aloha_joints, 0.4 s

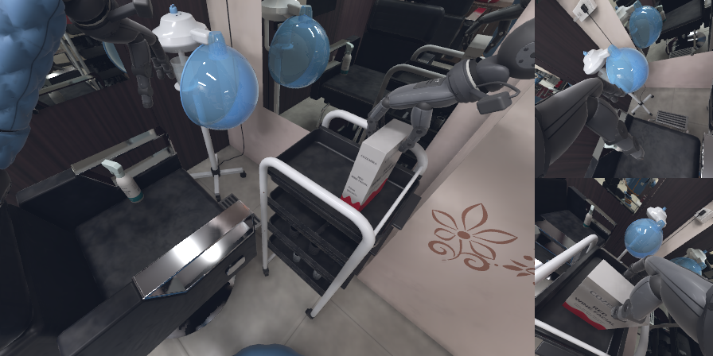R joints 74 58 -44 109 83 -78 -1, 560 -259 447, 0 0 -100, 71 71 1, 44, tips 16 15 124, 26 77 125, 6 75 126, -15 75 121. L joints 84 30 -38 98 45 -107 38, 642 216 525, 0 0 -100, -100 0 0, 96, tips 17 13 122, 29 -106 123, 6 -107 125, -18 -107 121. Torso joints 218. Camera 195 -2 745, 66 -1 -75, -2 -100 0
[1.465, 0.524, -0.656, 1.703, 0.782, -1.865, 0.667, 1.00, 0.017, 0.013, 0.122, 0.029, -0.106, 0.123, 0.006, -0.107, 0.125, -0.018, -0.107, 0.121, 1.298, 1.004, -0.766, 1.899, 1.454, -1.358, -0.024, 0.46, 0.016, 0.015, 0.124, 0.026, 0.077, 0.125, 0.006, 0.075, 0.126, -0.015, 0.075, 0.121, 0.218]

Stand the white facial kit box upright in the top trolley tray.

[1.465, 0.525, -0.655, 1.704, 0.782, -1.865, 0.667, 1.00, 0.017, 0.013, 0.122, 0.029, -0.106, 0.123, 0.006, -0.107, 0.125, -0.018, -0.107, 0.121, 1.279, 1.032, -0.762, 1.976, 1.403, -1.324, 0.003, 0.31, 0.017, 0.032, 0.122, 0.027, 0.074, 0.124, 0.006, 0.062, 0.122, -0.015, 0.074, 0.121, 0.218]
